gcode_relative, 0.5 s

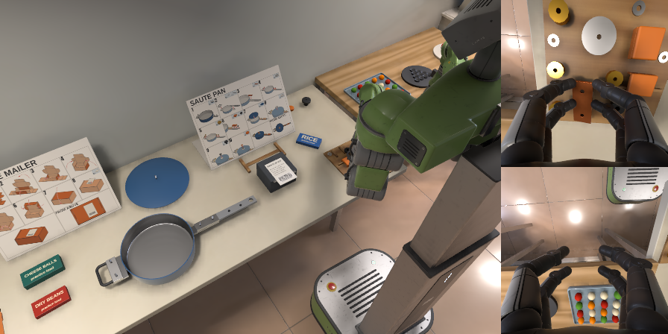R 387 -455 959, 0 0 -100, 0 100 0, 43, tips 18 -30 146, 18 30 147, -18 30 147, -18 -30 147. L 401 -135 859, -12 -1 -99, -7 100 0, 23, tips 18 18 146, 18 -20 146, -18 -20 146, -18 19 145. Base. Camera -344 764 2041, 57 -28 -77, -48 -88 -3

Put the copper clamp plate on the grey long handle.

T1 G91 G1 X0.0 Y0.0 Z0.0 A0.0 B0.0 C0.0 S44.1
T2 G91 G1 X-0.2 Y0.6 Z17.3 A0.0 B0.0 C0.0 S7.7
T2 M100 (thumb) 0.0 -5.1 -1.2
T2 M100 (index) 0.0 7.0 -1.8
T2 M100 (middle) 0.0 7.6 -2.7
T2 M100 (ring) 0.0 -7.3 -1.9
